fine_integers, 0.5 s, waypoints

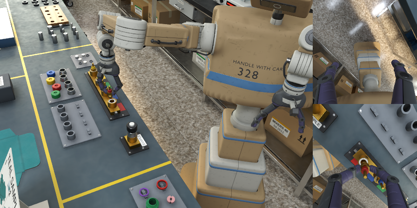R 88 -594 100, 0 0 -100, -14 -99 0, 16, tips 0 -17 145, 0 16 146. L 283 31 192, 0 0 -100, 0 -100 0, 126, tips 0 75 146, 0 -74 147. Base. Camera 1032 -276 828, -77 -10 -63, -16 99 4
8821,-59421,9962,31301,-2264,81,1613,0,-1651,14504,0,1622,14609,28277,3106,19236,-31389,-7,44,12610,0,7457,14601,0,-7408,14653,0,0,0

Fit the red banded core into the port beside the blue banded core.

8520,-58786,9085,31472,610,130,167,0,-334,13953,0,-688,13549,28195,3125,19259,-31406,-5,23,12610,0,7457,14601,0,-7408,14653,1,-1,1
